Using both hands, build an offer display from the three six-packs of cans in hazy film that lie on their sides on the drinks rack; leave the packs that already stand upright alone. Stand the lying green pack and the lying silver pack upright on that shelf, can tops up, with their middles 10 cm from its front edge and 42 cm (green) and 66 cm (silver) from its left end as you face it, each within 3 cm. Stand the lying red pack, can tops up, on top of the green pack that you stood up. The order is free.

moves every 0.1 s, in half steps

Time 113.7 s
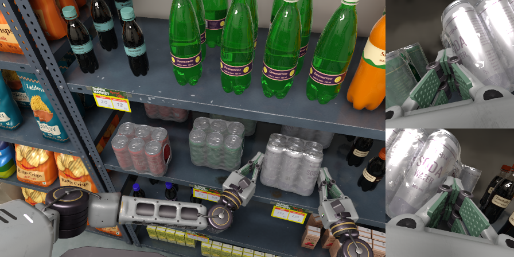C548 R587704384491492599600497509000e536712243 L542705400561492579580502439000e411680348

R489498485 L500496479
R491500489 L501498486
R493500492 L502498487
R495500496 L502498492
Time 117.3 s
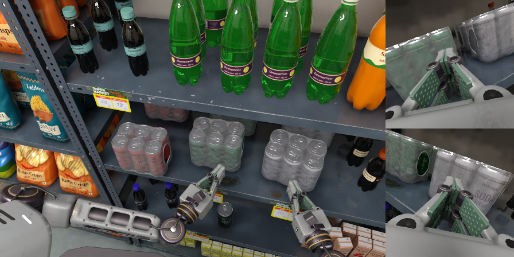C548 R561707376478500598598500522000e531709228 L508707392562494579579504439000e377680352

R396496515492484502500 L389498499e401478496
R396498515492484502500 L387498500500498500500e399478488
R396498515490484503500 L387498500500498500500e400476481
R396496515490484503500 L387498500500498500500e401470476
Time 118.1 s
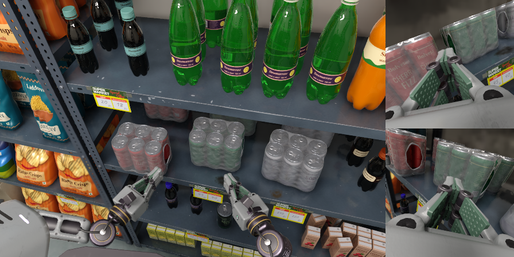C548 R515707384457511589590509543000e539708232 L459707392560497580580504440000e333666342

R396498515490484503500 L387500504498498501500e417458446
R396498515490484503500 L389500503e421454441
R398498514490484503500 L393498510499498503500e433454442
R399498516490486503500 L398496523e443456445
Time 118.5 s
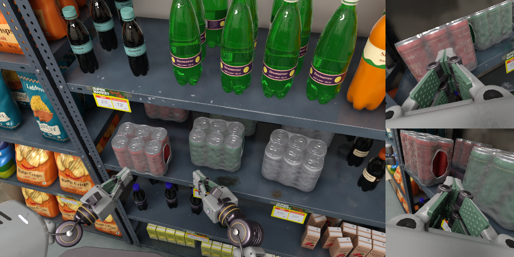C548 R492707388446516583584514552000e534712241 L434707393559499581581505441000e316656329

R403498516492486502500 L407500539e459464456
R413498513492486502500 L417500549498500501500
R436498509494490501500 L441498542
R459498505497494502500 L463496528501498502500
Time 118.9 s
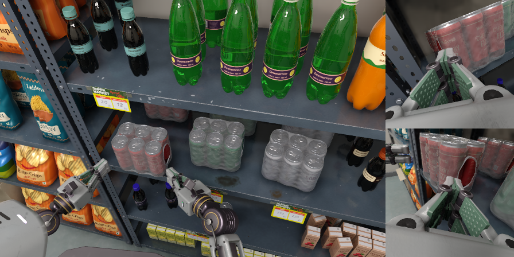C548 R473707391439520576579519558000e526716250 L416708403559500581580505441000e308649321

R479496500498496501500 L484496512
R496496498
hold
hold
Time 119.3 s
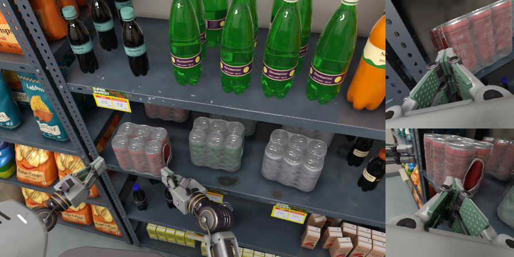C548 R470707392437520575578519560000e525717251 L414707404559500581581506442000e308649320

hold
hold
L503496498
R506498499 L505496497
L505496497
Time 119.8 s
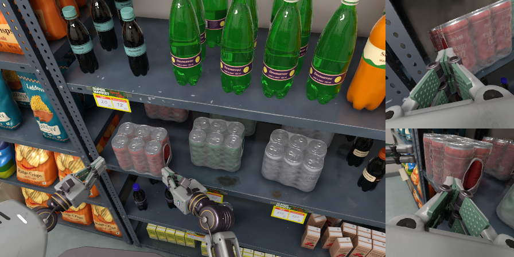C548 R470707392437520575578519560000e526716251 L414707404558500581581506442000e308649320

hold
hold
R505496509500502500500 L505496509
R508496523500504500500 L509496525
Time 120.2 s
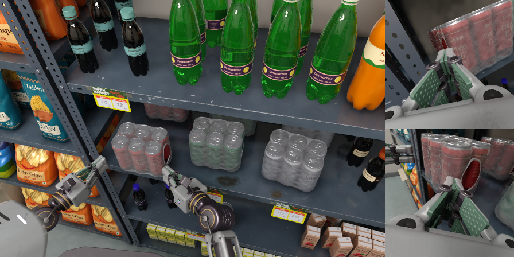C548 R471707393438520576579519559000e525717252 L415707406559500581581506442000e308649321

R512498541499506498500 L516496544500498500500
R516498557499508498500e476508551 L521498557500496500500
R517496562499508498500 L523498561500496500500
R515496558500508496500 L523496556500496500500e530506541
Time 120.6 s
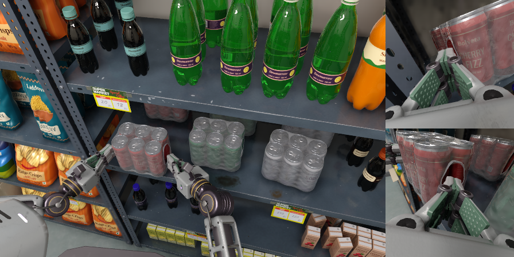C548 R474707406443522579582519554000e522718262 L419707419557499582582505444000e314652328

R507496544500508496500 L523496540
R498496529499506498500 L522496522
R492496514 L517496506
R489498504 L514498497
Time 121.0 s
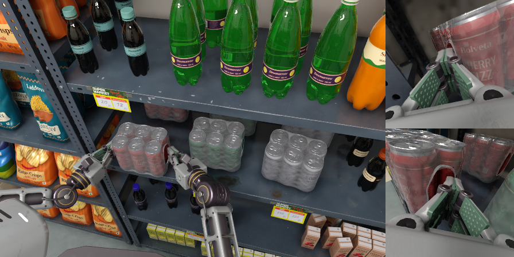C548 R473707413446523581584518552000e518718268 L423707424556499583583505444000e318653333

R476496498 L528498489
R467496494 L546496483
R471498493 L544496484
R468498495 L541496484499504503500
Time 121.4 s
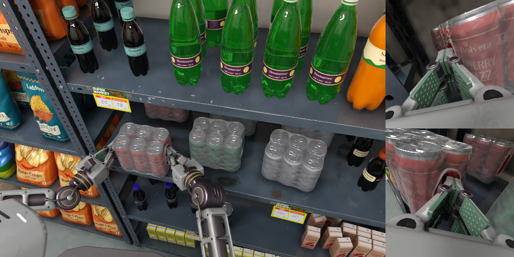C548 R472707412448524582586515550000e515719267 L425707423554499584584504446000e319654334

hold
R467498498
L540496486
hold
L542494485
R467490498498494505500 L542488485502506503500
R466480496501494506500 L542478485504506502500
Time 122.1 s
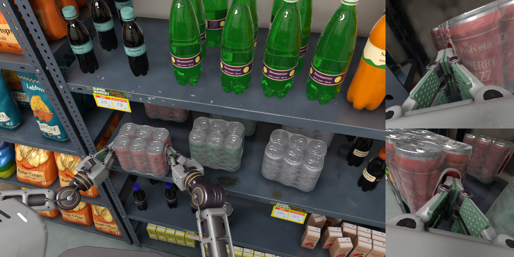C548 R472707412448524582586515549000e515719267 L425707423554499584584504446000e319654334

R464462497506494506500 L543460487507504501500
R465442499507494505500 L541444488512504500500
R472428500507494505500 L543434487512506500500e509488516
R480424502508494502500 L552422487512506500500e511486519
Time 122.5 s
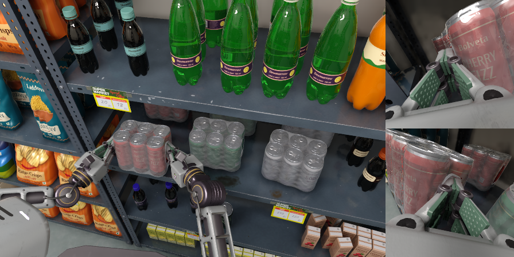C548 R472699411448520583585513551000e516719268 L426699423554494584584506446000e318652334

R491422505510496501500 L562418488512506500500e515488522
R499418507509496500500 L569412488511506499500e519490526
R504416507508496498500 L574410488509506500500e521486529
R507416508506498499500 L575410487510506501500
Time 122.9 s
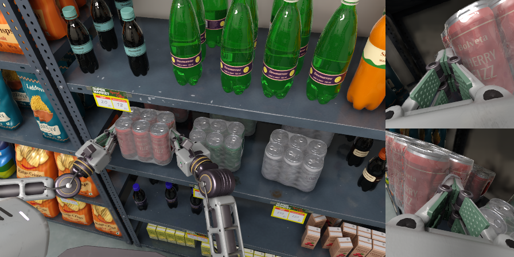C548 R478683412447515583585510552000e519718273 L432685424555489583584508446000e318649335

R504418507508498498500 L574410488510508501500
R501424506508498498500 L570416486509508500500
R492442507 L562432483
R485458506503496498500e490496535 L555450483505506502500
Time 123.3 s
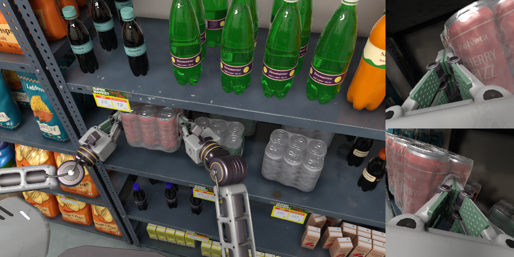C548 R484670413447512584585508553000e523717279 L438671425555485582583509445000e320646338

R477476504e484498525 L546468483
R470486501502498499500e485498518
hold
R469492502
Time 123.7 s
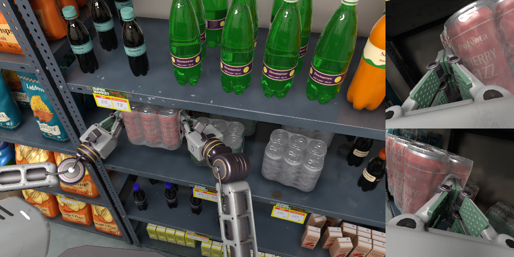C548 R485668413447512584585507553000e522717280 L440669425556485581583510445000e320646338

L539480483505504502500
R474486503503498498500 L544476484507504501500
R483480503507498496500 L553472484511504499500
R502476503511496496500 L571468483513504499500
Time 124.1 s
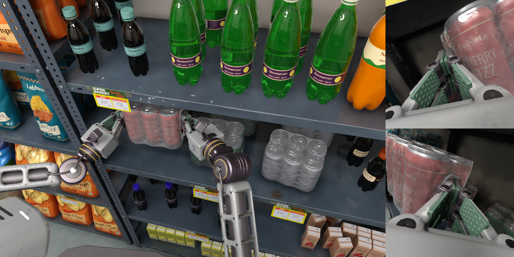C548 R487666413447510584585505553000e524716280 L441668425555482581583510446000e322647340

R519476505513496495500 L589466482516504500500e559512552
R537480504515498494500 L605470482518504499500e575518559
R547484506513498495500 L615476481515504498500e585522560
R548486507511496496500 L617478480513504499500e590522557
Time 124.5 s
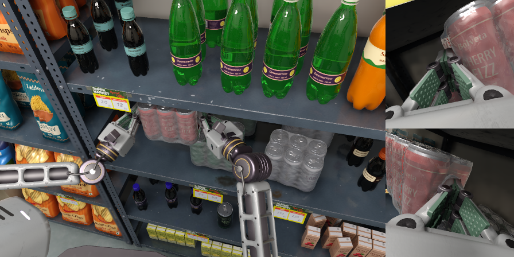C548 R501664414446503584584498554000e533715279 L455666425555472579584514447000e333650348

R545486507509496495500 L614478479512504500500e591520552
R542488506507498496500 L610480479507502501500
R539490508 L608480480505502502500
R539490508 L607480481
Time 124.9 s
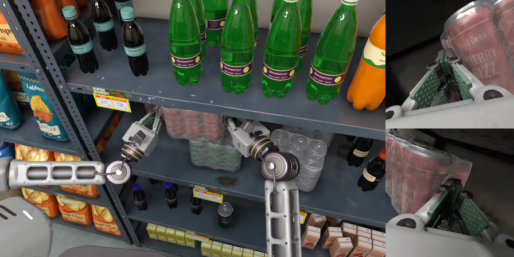C548 R518663415446499584584495554000e541712278 L472665425554468578584515448000e347655356

R536490507e516490521 L604480480
R526492506e512492521 L596484478
R515496506e510492517 L584488478
R496504505e501496513 L564494480
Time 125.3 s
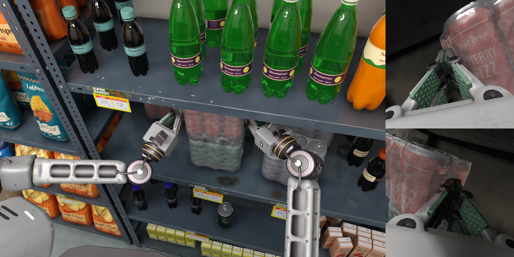C548 R532664415446499584584495554000e546711279 L486666424554468578584516448000e359658360

R479508503e493500508 L546500481
R466514501e490502506 L535504480
R462514501e489504504 L531506478
R462514501501496497500e487504505 L530506481
